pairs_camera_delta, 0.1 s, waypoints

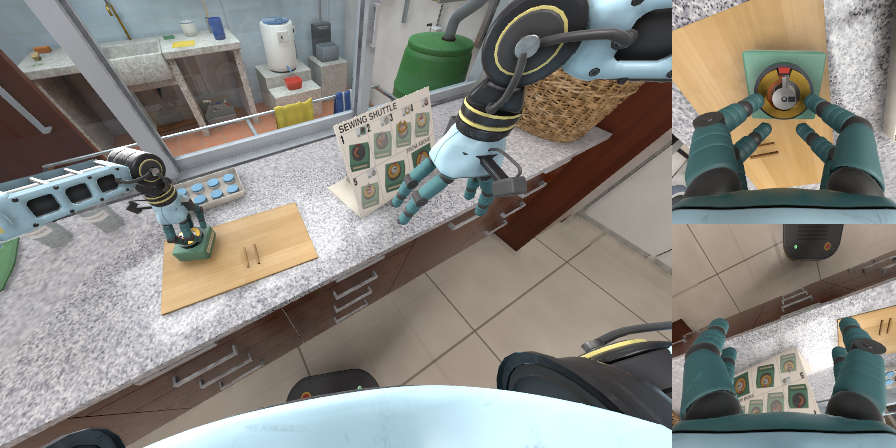R 170 -32 370, 0 61 79, -99 11 -9, 112, tips 19 -66 131, 19 66 131, -19 66 131, -19 -66 131. L -392 22 618, 0 61 79, -13 -79 61, 41, tips 18 29 131, 19 -28 131, -19 -22 131, -19 22 131. Base. Camera 590, 0 -61 -79

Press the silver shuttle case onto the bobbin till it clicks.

R: position x=+0 y=+0 z=+0 rotation rx=+0.1 ry=+0.0 rz=+0.0 | L: position x=+0 y=+0 z=-2 rotation rx=+0.3 ry=+0.0 rz=-0.1 grip=-8 thumb thumb_x=+0 thumb_y=-5 thumb_z=+0 index index_x=+0 index_y=+6 index_z=-1 middle middle_x=+0 middle_y=+5 middle_z=-1 ring ring_x=+0 ring_y=-4 ring_z=-1 | base forward=+0 left=+0 turn_left=+0.0
